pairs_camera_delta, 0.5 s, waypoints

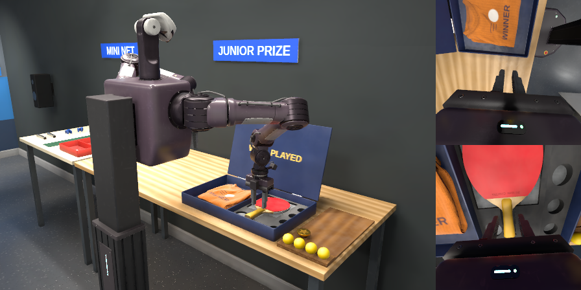R 171 245 1484, 1 96 27, 73 18 -66, 42. L -113 4 1655, 6 97 22, -69 20 -70, 16. Base. Camera 1500, -1 -96 -27

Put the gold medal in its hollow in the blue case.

R: position x=+13 y=-25 z=-22 rotation rx=+0.0 ry=-11.3 rz=-3.1 grip=+33 | L: position x=+0 y=+0 z=+0 | base forward=+0 left=+0 turn_left=+0.0
